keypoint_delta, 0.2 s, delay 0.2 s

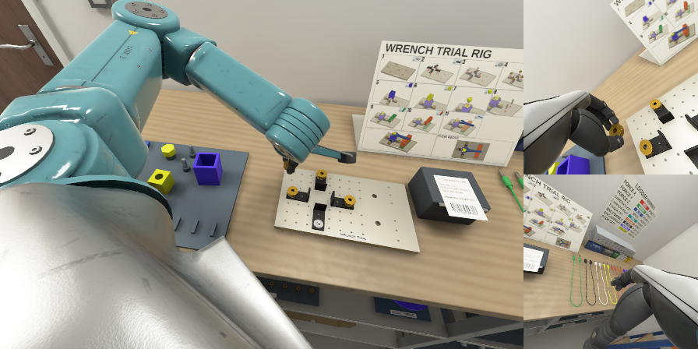R 548 173 21, 0 100 1, 77 -1 64, 96, tips 15 -12 123, 21 106 124, 4 106 125. L 64 400 373, -1 100 6, -2 6 -100, 19, tips 15 -30 124, 24 -65 125, 6 -64 125. Base. Head 50 50. Camera 517, 0 76 65, 100 0 0

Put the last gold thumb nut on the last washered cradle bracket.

R500500500500501499500501499t500500500m500500500 L558518409499498515513500483t502477492i498511496m499511495 B500500500 E499500
